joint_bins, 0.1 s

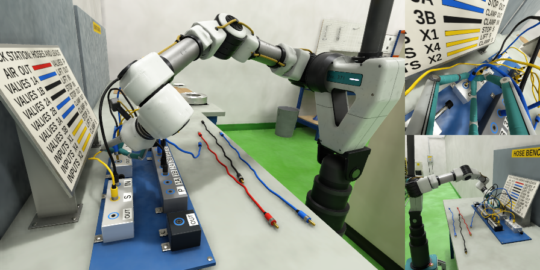R joints 112 -7 -129 55 -102 96 30, 731 -92 85, 37 -74 -56, -90 -44 -2, 6, tips 0 -15 198, 3 6 196, -4 6 196. Torso joints 277. Base. Camera 682 523 354, -29 -89 -35, -96 29 6

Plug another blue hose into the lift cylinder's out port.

128 129 128 129 128 127 129 39 128 128 128 128 128 128 128 128 128 128 128 128 128
